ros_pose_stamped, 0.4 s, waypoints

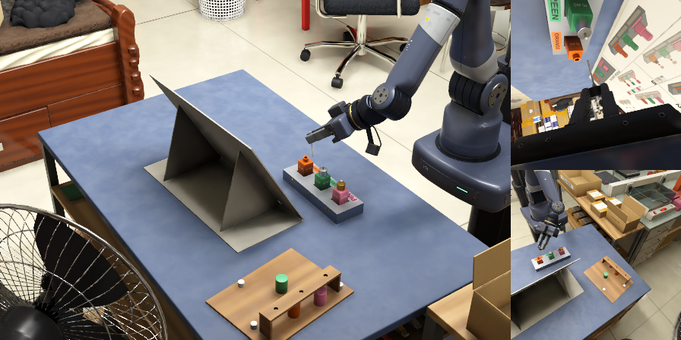R 449 -159 157, 36 -71 -61, 91 41 7, 19. Base. Camera 1508 997 1150, -50 -65 -57, -79 61 -1
pose: {position: {x: 0.4485, y: -0.1591, z: 0.1573}, orientation: {x: 0.500, y: 0.745, z: -0.214, w: 0.387}}
gripper: {position: 0.0187}
base: {forward: 0.0000, left: 0.0000, turn_left: 0.000}

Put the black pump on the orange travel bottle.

pose: {position: {x: 0.4377, y: -0.1861, z: 0.1433}, orientation: {x: 0.463, y: 0.730, z: -0.266, w: 0.425}}
gripper: {position: 0.0002}
base: {forward: 0.0000, left: -0.0001, turn_left: 0.000}
